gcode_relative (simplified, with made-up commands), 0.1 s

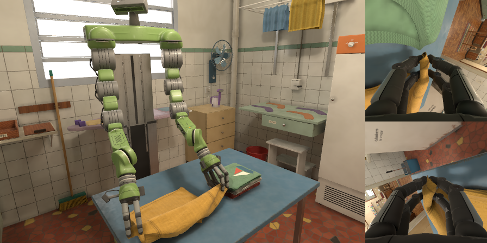R 729 -283 73, 69 -12 -72, -69 21 -69, 0, tips 19 -3 147, 18 12 148, -18 11 146, -18 -5 147. L 674 122 72, 69 12 -72, 67 28 69, 0, tips 19 8 147, 18 -7 148, -18 -8 148, -18 8 148. Base. Camera 1343 -435 599, -84 47 -26, 49 87 -2

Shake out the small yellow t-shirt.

T1 G91 G1 X-7.2 Y-1.3 Z-3.5 A-0.1 B0.7 C0.0 S0.0
T2 G91 G1 X-7.8 Y-1.0 Z-2.6 A-0.2 B0.6 C0.0 S0.0
